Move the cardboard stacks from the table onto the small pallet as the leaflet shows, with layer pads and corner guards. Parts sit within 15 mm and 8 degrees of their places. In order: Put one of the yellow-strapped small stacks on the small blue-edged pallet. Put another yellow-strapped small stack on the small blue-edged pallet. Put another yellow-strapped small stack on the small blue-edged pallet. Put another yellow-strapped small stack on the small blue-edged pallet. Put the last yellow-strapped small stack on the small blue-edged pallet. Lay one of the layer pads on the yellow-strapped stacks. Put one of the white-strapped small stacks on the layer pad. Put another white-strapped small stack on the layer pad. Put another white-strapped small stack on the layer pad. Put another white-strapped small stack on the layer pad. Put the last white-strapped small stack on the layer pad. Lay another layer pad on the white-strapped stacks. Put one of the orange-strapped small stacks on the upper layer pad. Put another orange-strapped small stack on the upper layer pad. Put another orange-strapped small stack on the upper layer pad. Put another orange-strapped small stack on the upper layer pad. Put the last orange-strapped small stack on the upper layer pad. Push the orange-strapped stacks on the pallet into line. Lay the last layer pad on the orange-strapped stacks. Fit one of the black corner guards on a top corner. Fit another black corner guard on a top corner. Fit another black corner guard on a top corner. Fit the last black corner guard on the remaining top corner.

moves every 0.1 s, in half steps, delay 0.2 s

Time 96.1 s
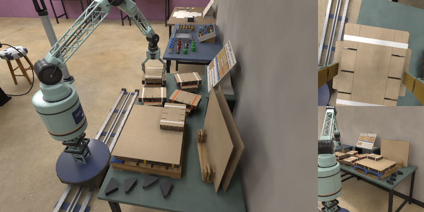C539 R482726657500600500600500493175e421553608

hold
hold
hold
hold
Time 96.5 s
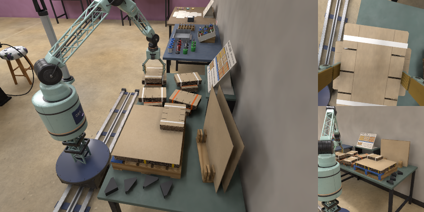C539 R482726657500600500600500492155e421553608

hold
hold
R500496500
R500484500
R500460496
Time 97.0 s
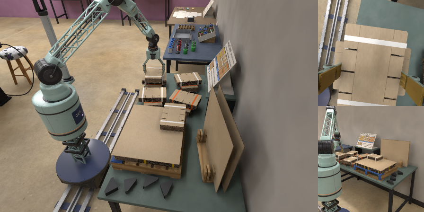C539 R482726657500600500600500492151e421553608

R503432488
R504420465
R507430434
R511452411
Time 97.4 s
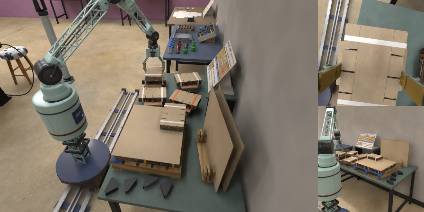C539 R482718656500600500600500492150e418547606

R514470399501502503500
R514484392
R513492389496502502500
R512494391
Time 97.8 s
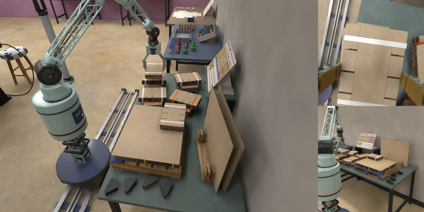C539 R484707639500600502600500492150e417536592

R511496392496502500500
R512496391
R514494392497502501500
R512494391
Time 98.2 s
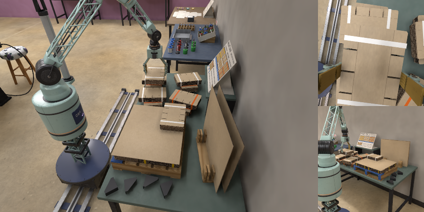C539 R487706615500600501600500491150e419531579

R514496392497502501500
R512496391
R514494392496502500500
R512494391
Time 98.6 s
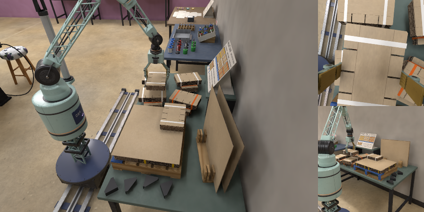C539 R490705592500600502599501490150e422528565

R512496391
R512496391497502501500
R514496392
R514496392
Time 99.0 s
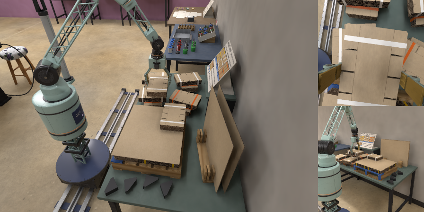C539 R493704569500600501599500489150e423526551

R514496392496502500500
R512496391
R512496391
R512494391497502501500
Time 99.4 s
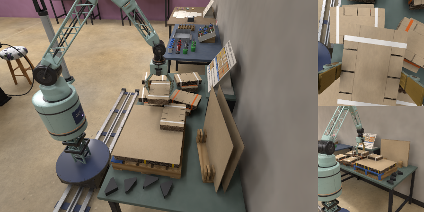C539 R496704545499600502599501488150e425525537

R513494393
R514496392
R514496392497502498500
R512496391
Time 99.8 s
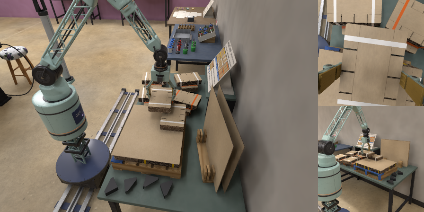C539 R499703522499600502599501487150e426525523

R513494393
R515496393496502500500
R514496392
R514496392
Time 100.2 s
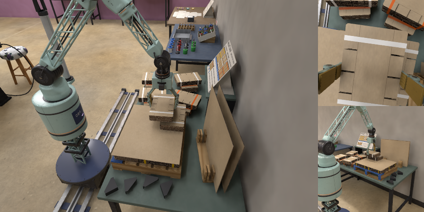C539 R501702499500600502599500486150e426527509

R514496392
R514496392498502499500
R515496390
R513494389497502498500
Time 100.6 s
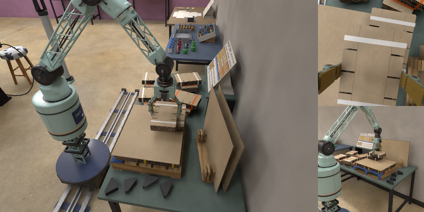C539 R504701476499600501599501486150e427530496

R512496391
R512500398496502500500
R512508407
R509516431
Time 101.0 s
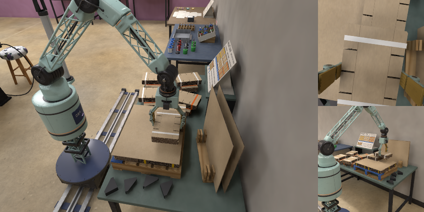C539 R507700452499600502599501485150e428535482

R505524461
R504520486
hold
hold
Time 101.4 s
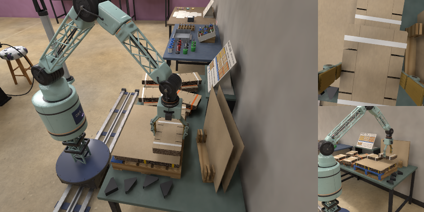C539 R509703437499600502599501484150e429541473

hold
hold
R500510500
R499524502498502499500
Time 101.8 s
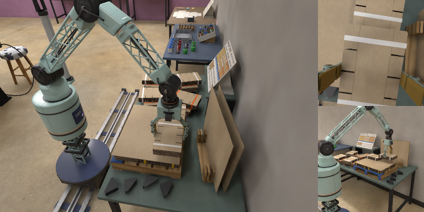C539 R509705437500600500599500484150e430541473

R499542502
R499550506496500500500
R499548509
R502540513
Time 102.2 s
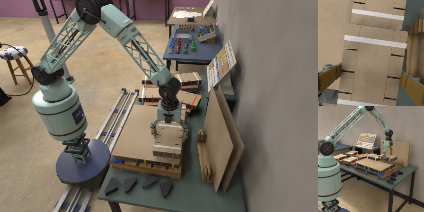C539 R509710437500600499599500483150e432544473

R501524510
R501516505
hold
R498504499500500500521
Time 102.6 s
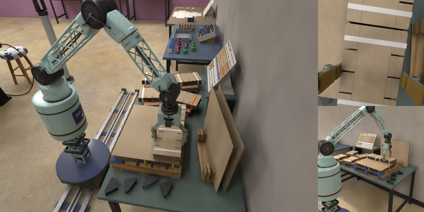C539 R509719439499600498599500483150e436548473

R498502499
hold
hold
hold
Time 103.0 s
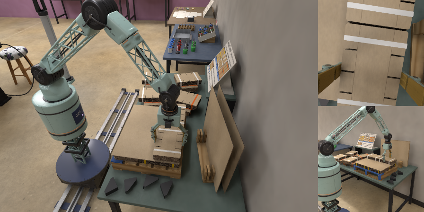C539 R509720439500600498599500483159e436549473

hold
hold
hold
R500486500
R500472500
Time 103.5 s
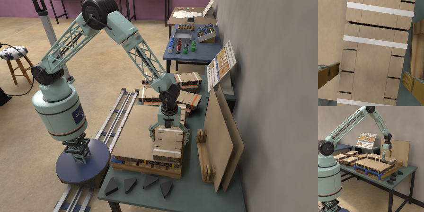C539 R509720439499600498599500483172e436549473

R497462505500502500500
R496462514500504500500
R490470532502510501500
R482484550502514501500
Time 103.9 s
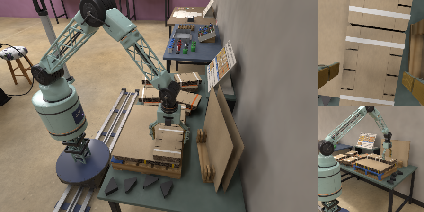C539 R509715439500600498599500483172e434545474

R478496568502520501500
R473500584502524501500
R469502595502526501500
R463502604502526501503
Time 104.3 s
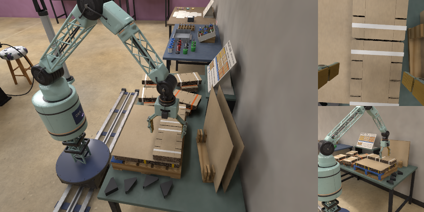C539 R506711449500600498596500473172e431539480

R461500607502526501500
R464502607503526502500
R464502607503526502500
R466502608504526500500
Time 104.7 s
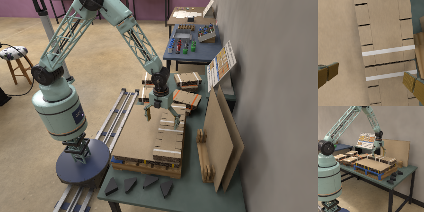C539 R498711471500600498589499454175e429533493

R465502609504526500500
R466504608505528503500
R469504610505528503500
R474502610504526500500
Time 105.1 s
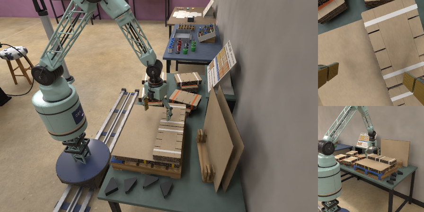C539 R490712494501600498578498437175e427528506

R477502612504526500500
R483502614503526502500
R488502614505526503500
R491502613505526503500
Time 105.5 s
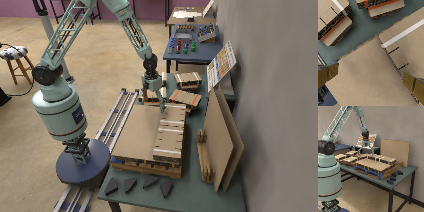C539 R484712517501600498562498422175e425525521

R493504613504526500500
R497504615504526500500
R497502615504526500500
R498502616503526502500
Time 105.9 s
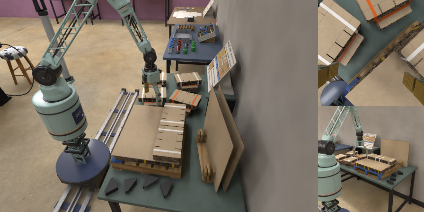C539 R481713541501600498545498411175e425525537

R498504616504526500500
R501506612504526500500
R499510595504528500500
R500518582504528500500
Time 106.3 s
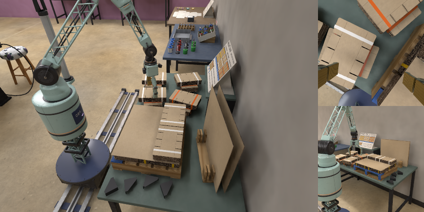C539 R481713566500600498526498404175e424526553

R499534567504524500500
R499548556504518500500
R500550535504512500500
R501536514503508499500
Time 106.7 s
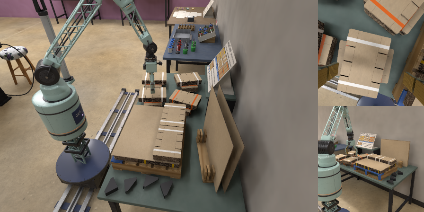C539 R480717584500600498506498400175e425531565

R501518503504504498500
hold
hold
hold
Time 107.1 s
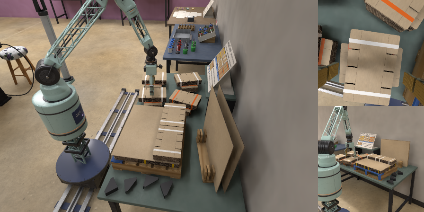C539 R480725588500600499499499400175e429536569

R502514501
R501528503
R500544504
R498548503
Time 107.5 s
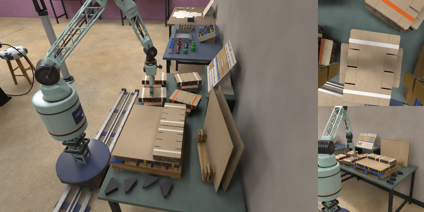C539 R480726588500600500499500400175e429537569

R500542500
R500532500
R500516500
hold
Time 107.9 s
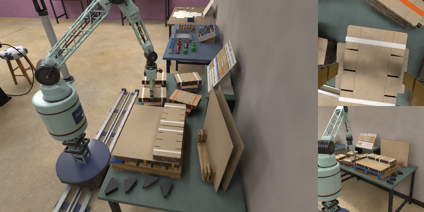C539 R480736589500600500499500400175e435544571

hold
hold
R500500500500500500467
hold
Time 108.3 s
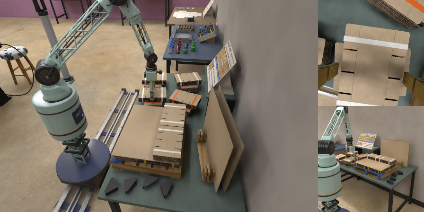C539 R480738589500600500499500400175e436545572

hold
hold
hold
hold
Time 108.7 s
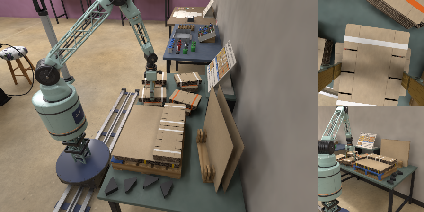C539 R480738589500600500499500400155e436545572

R500500500
R500490500
R498476499
R497450493500502500500
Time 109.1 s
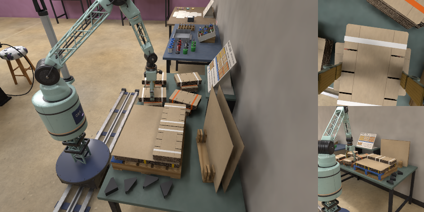C539 R480737589500600500499500400151e436545571

R494428487500504500500
R483418466
R473426444499504502500
R464444425501506503500
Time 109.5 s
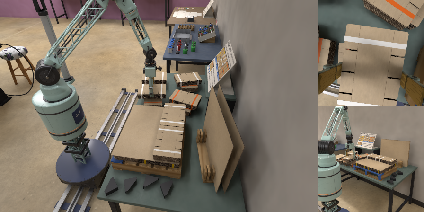C539 R479726587501600500497500400151e430537569

R456460413501508503500
R459474408498506503500
R464478404496506502500
R473480400496506502500
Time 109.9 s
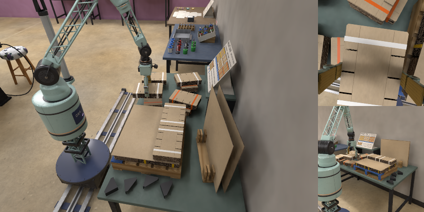C539 R471715570501600502493502400151e421525556

R482480398498506503500
R492480397498506503500
R499480397496506502500
R507480395
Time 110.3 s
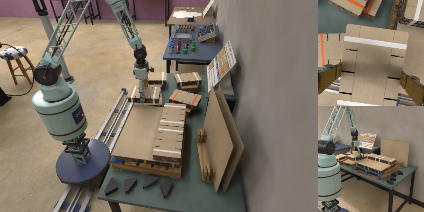C539 R466711549501600502489502401151e417519542

R512480398495504501500
R517484405495506501500
R516486419
R513490440496504500500
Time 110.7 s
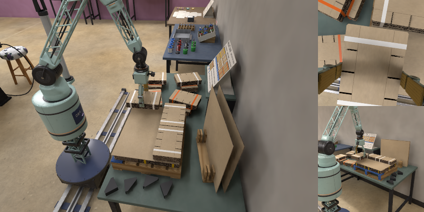C539 R468706528500600502486502401151e415516527

R506494462
R503498483
hold
hold
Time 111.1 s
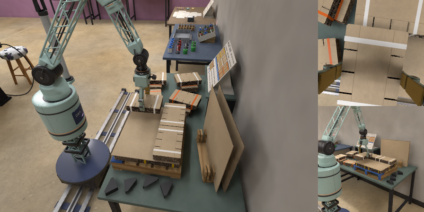C539 R470705517500600501483501401151e414516519

hold
R500510500
R500524500
R503542499
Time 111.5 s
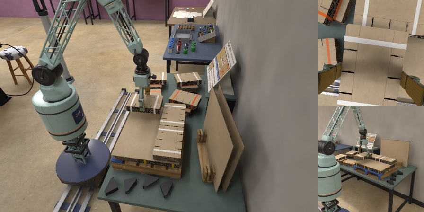C539 R470705516500600500483500401151e414516520

R503550499
R508548498
R511540497
R508526498
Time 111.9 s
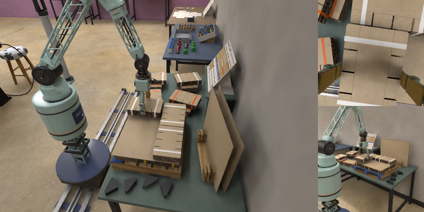C539 R471714516499600500483500401151e421521519

R504516500
R500506500
R500504500500500500521
hold
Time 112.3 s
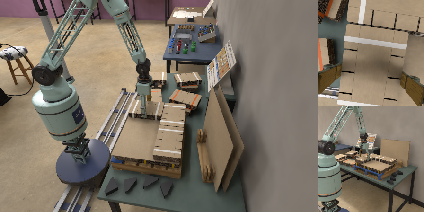C539 R472720516500600500483500401151e427526519

hold
hold
hold
hold
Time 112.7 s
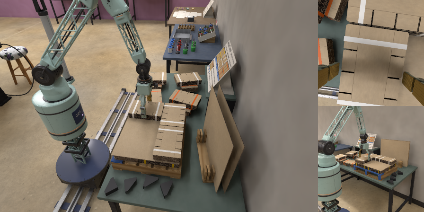C539 R472720516500600500483500401172e427526519

R500486500
R500470500
R499450506
R501440517500498500500
R504450544
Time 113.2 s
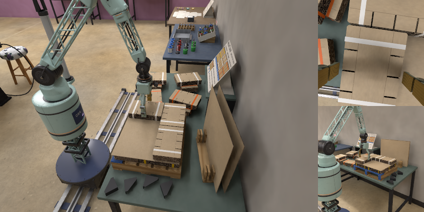C539 R472717516500600500483500401172e425524519

R507472574500498500500
R510498597499498502500
R510510608
R510518611502496501500
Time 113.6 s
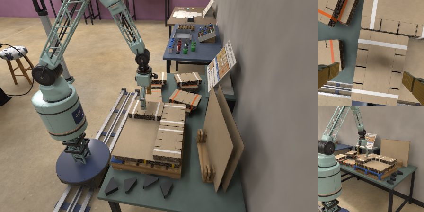C539 R473707525500600500484500401172e417518525

R509520610
R507518609
R508518612504496500500
R508520612
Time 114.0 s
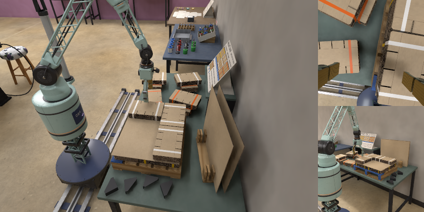C539 R475710548500600498486498401172e420521541

R510520611505498499503
R509518610504498498500
R508518612
R508520612504496500500
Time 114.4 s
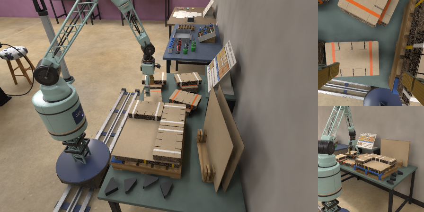C539 R476714572499600498488498401172e422526557

R509518610
R509518610
R510520611505498499500
R509520610505496499500
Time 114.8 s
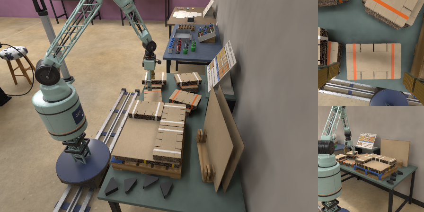C539 R478717595499600498490498401175e423532572

R509518610
R508518612503498499500
R509518610503498499500
R508518603504496498500
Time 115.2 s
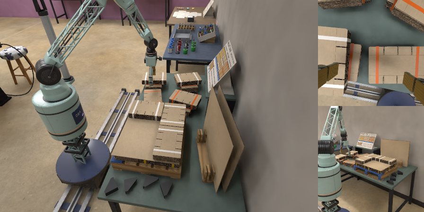C539 R479721619499600499491499400175e423539587

R509516590
R505512566505498499500
R503508541
R501502517
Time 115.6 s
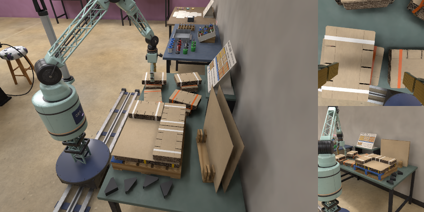C539 R481725640500600498493498400175e422547600

hold
hold
hold
R501500510
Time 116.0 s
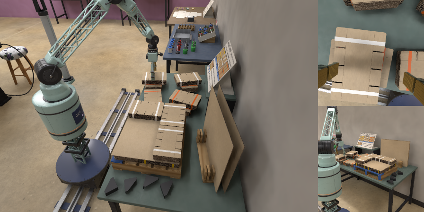C539 R481726646500600499494499400175e422549603

R501502522
R503502537500498500500
R505500547500496500500
R502500543
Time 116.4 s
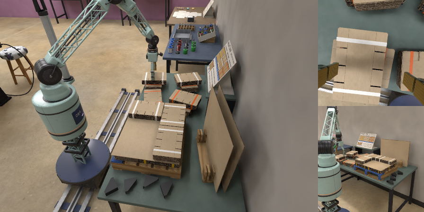C539 R481726648500600500494500400175e422549604

R501500529
R500500512
hold
hold
